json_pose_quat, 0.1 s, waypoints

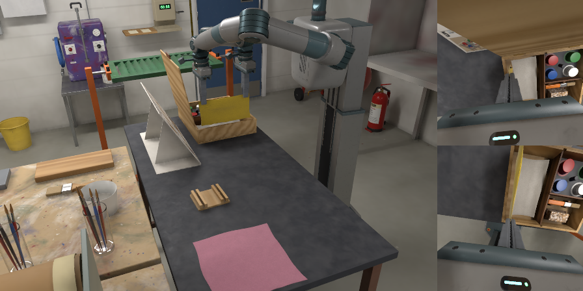R 405 21 200, 0 0 -100, 15 -99 0, 2. L 611 53 200, 0 0 -100, 14 -99 0, 2. Base. Camera 845 1575 791, -17 -87 -47, -98 21 -4
{"right": {"position": [0.405, 0.021, 0.200], "rotation": [0.001, 0.997, 0.074, 0.002], "gripper": 0.002}, "left": {"position": [0.611, 0.053, 0.200], "rotation": [0.001, 0.997, 0.072, 0.001], "gripper": 0.002}, "base": [0.000, 0.000, 0.000]}

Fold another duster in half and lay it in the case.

{"right": {"position": [0.406, 0.030, 0.161], "rotation": [0.003, 0.997, 0.074, 0.002], "gripper": 0.000}, "left": {"position": [0.612, 0.058, 0.161], "gripper": 0.000}, "base": [0.000, -0.001, 0.000]}
